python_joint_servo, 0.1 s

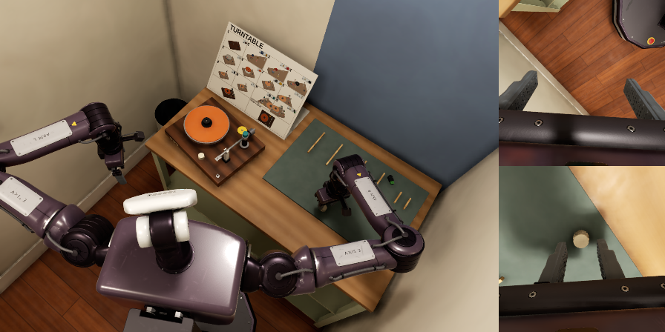R joints 110 73 -128 102 -71 2 -91, 424 -404 61, 0 0 -100, -48 88 0, 37. L joints 134 68 -129 124 -84 14 72, 384 303 188, 0 0 -100, -94 -34 0, 110. Torso joints 754. Base. Camera -130 -136 1293, 47 2 -88, 16 -99 6
right.servo_j([1.916, 1.274, -2.226, 1.776, -1.232, 0.035, -1.591])
right.gripper.move(0.037)
left.servo_j([2.343, 1.179, -2.250, 2.170, -1.458, 0.251, 1.259])
left.gripper.move(0.110)
torso.move(0.754)
base.move(0.000, 0.000, 0.000)

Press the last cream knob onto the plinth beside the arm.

right.servo_j([1.918, 1.278, -2.226, 1.782, -1.234, 0.032, -1.589])
left.servo_j([2.347, 1.187, -2.250, 2.177, -1.461, 0.249, 1.259])
base.move(0.001, -0.001, 0.003)
